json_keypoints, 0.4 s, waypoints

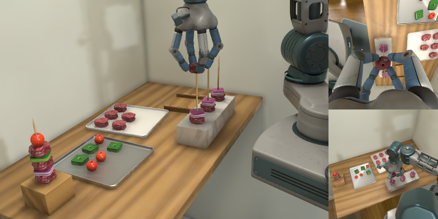R 366 136 231, 0 0 -100, 87 -50 0, 36, tips 0 -28 157, 29 0 158, 0 27 157, -29 0 158. Base. Camera -252 828 507, 68 -62 -40, -69 -72 -5
{"arm": {"points": [366.3, 136.6, 351.1, 342.2, 150.0, 231.0, 390.6, 122.2, 231.1], "thumb": [0.0, -27.7, 157.2], "index": [29.0, 0.0, 157.7], "middle": [0.0, 27.1, 156.8], "ring": [-28.9, 0.0, 157.6]}, "base": [0.0, 0.0, 0.000]}

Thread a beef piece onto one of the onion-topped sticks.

{"arm": {"points": [366.5, 137.2, 293.4, 348.3, 147.0, 173.5, 383.8, 126.7, 173.4], "thumb": [0.0, -23.9, 155.8], "index": [21.5, 0.0, 155.2], "middle": [0.0, 22.4, 154.9], "ring": [-21.4, 0.0, 155.0]}, "base": [-0.2, 0.0, 0.000]}
